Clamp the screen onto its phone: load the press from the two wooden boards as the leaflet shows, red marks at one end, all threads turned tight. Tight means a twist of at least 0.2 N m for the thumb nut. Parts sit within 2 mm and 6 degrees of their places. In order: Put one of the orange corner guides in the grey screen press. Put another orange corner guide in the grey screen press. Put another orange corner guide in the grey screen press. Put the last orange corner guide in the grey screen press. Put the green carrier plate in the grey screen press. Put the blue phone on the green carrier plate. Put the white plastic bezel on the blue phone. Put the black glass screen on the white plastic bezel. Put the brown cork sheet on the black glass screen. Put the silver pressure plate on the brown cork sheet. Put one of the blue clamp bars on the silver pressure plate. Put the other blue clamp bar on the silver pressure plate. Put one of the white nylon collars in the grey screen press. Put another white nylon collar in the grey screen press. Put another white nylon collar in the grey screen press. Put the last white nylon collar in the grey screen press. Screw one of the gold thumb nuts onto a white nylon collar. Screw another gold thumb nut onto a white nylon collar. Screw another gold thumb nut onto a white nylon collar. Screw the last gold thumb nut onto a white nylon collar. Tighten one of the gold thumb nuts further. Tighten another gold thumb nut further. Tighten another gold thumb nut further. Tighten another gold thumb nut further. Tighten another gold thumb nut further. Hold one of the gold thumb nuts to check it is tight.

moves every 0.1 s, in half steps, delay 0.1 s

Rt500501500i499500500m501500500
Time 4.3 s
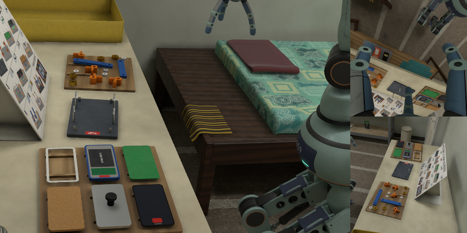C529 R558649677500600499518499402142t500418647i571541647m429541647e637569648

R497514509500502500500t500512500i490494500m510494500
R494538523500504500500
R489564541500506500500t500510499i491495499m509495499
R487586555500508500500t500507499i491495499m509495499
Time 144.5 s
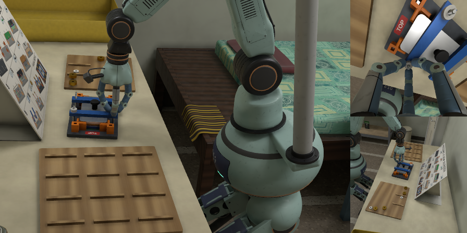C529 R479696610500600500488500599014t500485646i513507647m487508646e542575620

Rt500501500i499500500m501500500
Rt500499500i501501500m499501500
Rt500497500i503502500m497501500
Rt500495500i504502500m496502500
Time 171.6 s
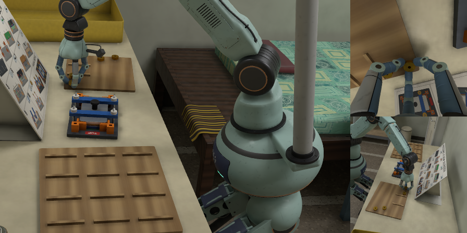C529 R441706669501600500432501427021t500483647i517509647m484509647e510598642

Rt500509496
R500496500
R500472500m511493494
R504444495500494500500
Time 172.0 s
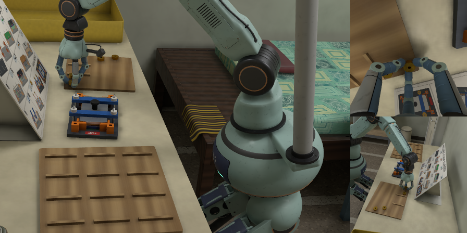C529 R441705669501600500432501427019t500484646i516509646m484509646e510598642

R516432484500476500500
R530438470500456500500
R542446455500436500500
R552458445500420500500
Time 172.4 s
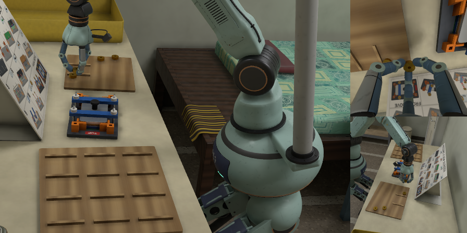C529 R445691665500600500451500413019t500484646i516509646m484509646e517591639

R556472440499412498500
R558482439501412497500
R559488438501410497500
R558492439499410498500
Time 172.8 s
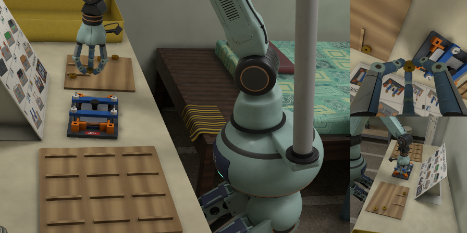C529 R458686652500600501515501401019t500484646i516509646m484509646e529581632

R558496439499410498500
R556500440499414498500
R557502442499416498500
R549506447500422500500
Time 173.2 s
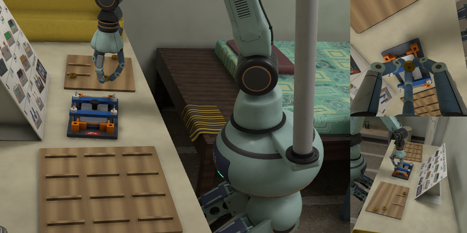C529 R470685638500600500573500432019t500484646i516509646m484509646e541575626

R536522461500442500500
R521532478499468498500
R509524492499484498500
hold
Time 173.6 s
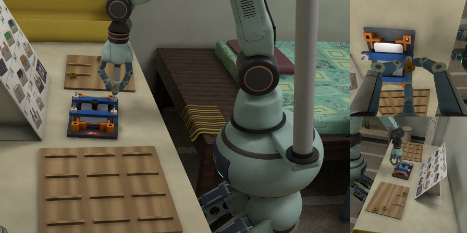C529 R477690631500600500593500464019t500484646i516509646m484509646e545573624

R500500500
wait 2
R498500501500498500500
R497502502500496500500
hold
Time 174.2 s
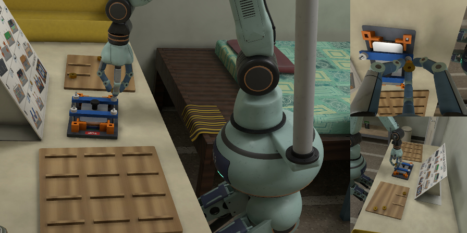C529 R477690631500600500594500465019t500484646i516509646m484509646e545573624

R500504500
R500508500
R500510500t499508496i490496495m511492494
R500510500
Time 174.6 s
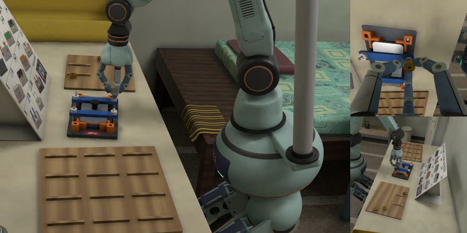C529 R477691631500600500594500466019t500484646i516509646m484509646e544574624

R500510500
hold
R500502500
hold
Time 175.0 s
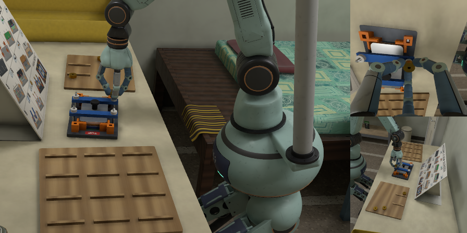C529 R477693631500600500594500466019t500483646i516509646m483508646e543574624

hold
R503502501500516500500
R504502499500536500500t499508496i491495496m511493494
R503500498500568500500
R502500499500598500500
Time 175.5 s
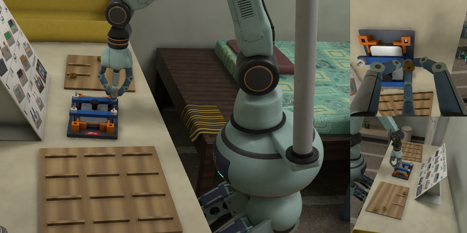C529 R477693631500600500589500454019t500483646i516509646m483508646e543574624

R502502499500612500500t499509497m512493494
R502502499500618500500
R502500499498614501500
R502500499498616501500t499509496i491497497m511494495
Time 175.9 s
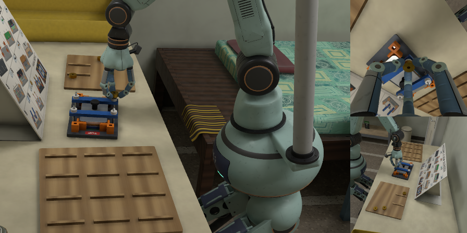C529 R477693631500600500529500404019t500483647i516508646m484508646e543574624

R500502500499616498500
R500502500499616498500
R500502500498616501500t499509496m512493494
R500502500498614501500
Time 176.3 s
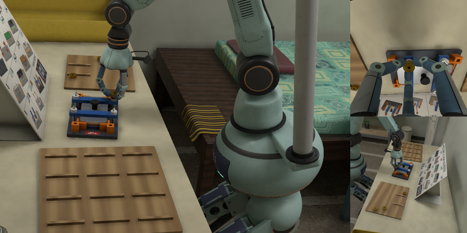C529 R478693631501600500445500417019t500483646i516508646m484509646e543574624

R500502500500614500500
R499502498500616500500
R499502498500614500500
R500502500500614500500t499508496m510492494
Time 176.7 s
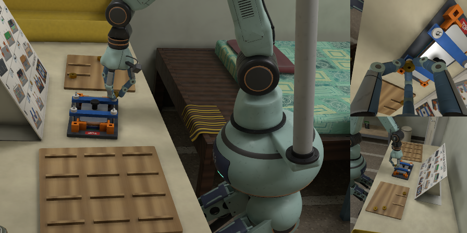C529 R478693631500600500401500489019t500483646i516509647m484509646e543574624

R498502501500616500500
R498502501499614503500
R499502503499614503500
R501500502500614500500
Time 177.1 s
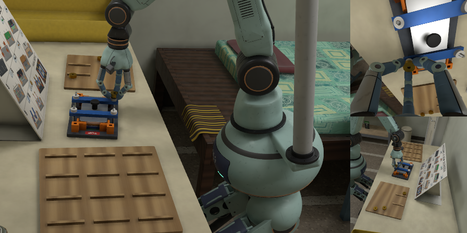C529 R477694631500600500428500569019t500483646i516508647m484508646e543574624

R500502500500616500500t499508497m512492494
R501502502500616500500
R501500502500618500500t499509497i490498496m510492495
R501502502500616500500
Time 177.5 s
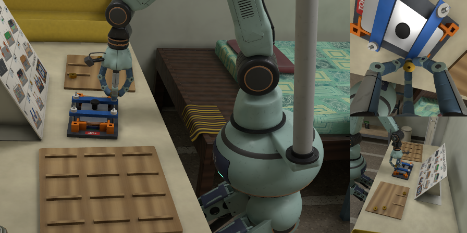C529 R477693631500600500506500600020t500482647i517508647m485508646e543574624

R501502502500616500500
R501502502498616501500
R501502502500616500500
R503502501500606500500
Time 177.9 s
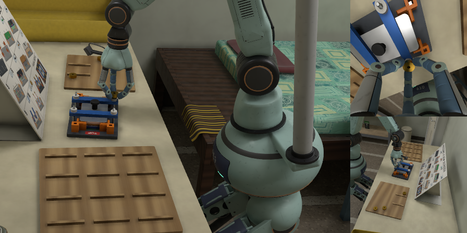C529 R477694631500600500581500558020t500482647i516508646m484508646e543574624

R503502501500566500500
R503502501500524500500
hold
hold
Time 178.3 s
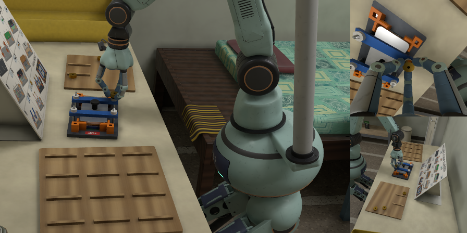C529 R477694631500600500599500511020t500482647i516508646m484507646e543574624

R503502501500492500500t500505498i495499498m505496497
R503502501502476499500t500501500i499500500m501500500
R503502501502438499500t500498500i502501500m498501500
R502502499501402497500t500496500i504502500m497503500
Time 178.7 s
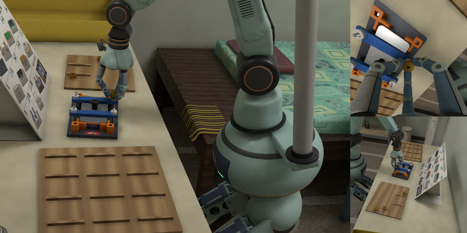C529 R477693631500600500598500518021t500481647i516508646m483507646e543574624

R500502500499386498500t500494499i506503500m495504500
R498500501500382500500i504503500m497504500
R500500500500380500500t500498499i502502500
R500500500500382500500
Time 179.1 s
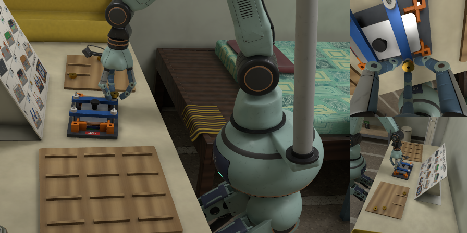C529 R477694631500600500555500583032t500475647i521511647m479511646e543574624

R500500500500384500500
R500498500500384500500
R500500500500382500500
R500500500502384499500
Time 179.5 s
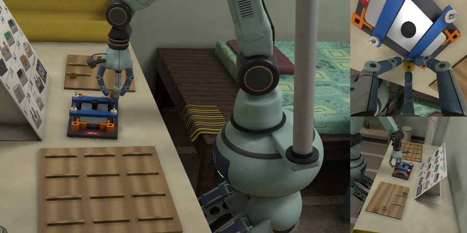C529 R478694631500600500469500595033t500475646i521512646m479512646e543574624

R500500500502384499500
R500500500500386500500
R500500500500382500500
R500500500500382500500
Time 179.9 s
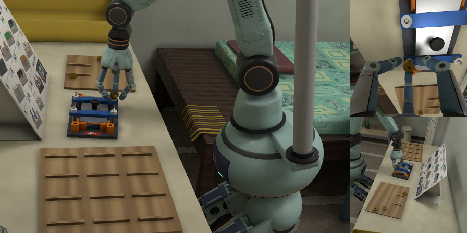C529 R478694631500600500407500538033t500475646i521512646m479512646e543574624

R500500500502384499500
R500500500502386499500
R500500500500382500500
R500500500500384500500
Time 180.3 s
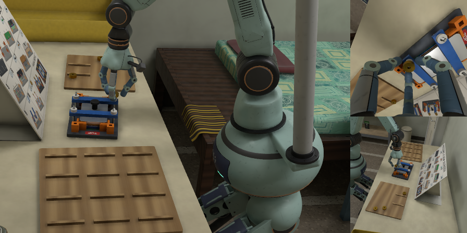C529 R478694631500600500413500452033t500475646i521512646m479512646e543574624

R500500500502384499500
R500500500502384499500
R500500500502384499500
R500500500500384500500
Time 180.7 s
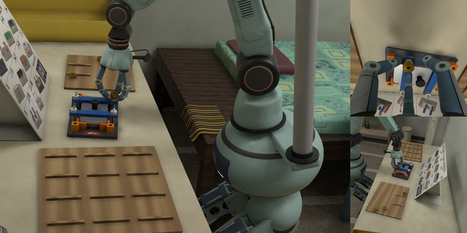C529 R478694631500600500483500401033t500475646i521512646m479512646e543574624

R500500500500382500500
R500500500500384500500
R500500500502382499500
R500500500502392499500
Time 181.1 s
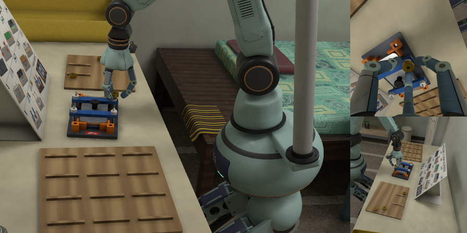C529 R478694631500600500565500424033t500475646i521512646m479512646e543574624

R500500500500434500500
hold
hold
R500500500500500500500
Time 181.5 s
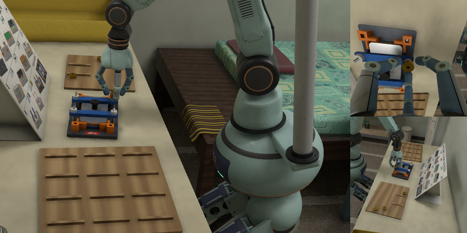C529 R478694631500600500594500467033t500475646i521512646m479512646e543574624

hold
Rt500504500i496498500m504498500
R500500500500502500500
R500500500500506500500t500504500i496498500m504498500
R500500500500510500500t500504500i496498500m504498500
R500500500500522500500t500504500i496498500m504498500
